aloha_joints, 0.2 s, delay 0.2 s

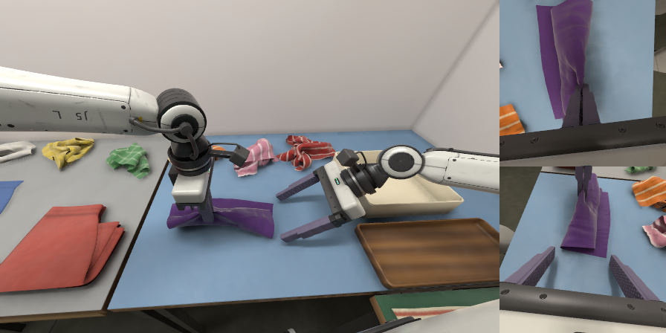R joints 88 84 -102 127 116 -41 -47, 377 -173 33, 19 71 -68, 96 -29 -3, 110. L joints 115 12 -112 99 -69 71 -25, 412 10 51, 2 0 -100, -97 24 -2, 2. Torso joints 211. Base. Head -15 42. Camera 150 -22 427, 72 -19 -67, -26 -97 0
[1.999, 0.215, -1.947, 1.732, -1.202, 1.243, -0.432, 0.02, 1.536, 1.460, -1.787, 2.217, 2.018, -0.716, -0.816, 0.86, 0.211, 0.000, 0.000, 0.000, -0.263, 0.732]

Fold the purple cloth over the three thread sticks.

[2.056, 0.232, -1.998, 1.882, -1.331, 1.124, -0.290, 0.03, 1.536, 1.458, -1.787, 2.216, 2.018, -0.716, -0.816, 0.86, 0.212, 0.000, 0.000, 0.000, -0.264, 0.732]
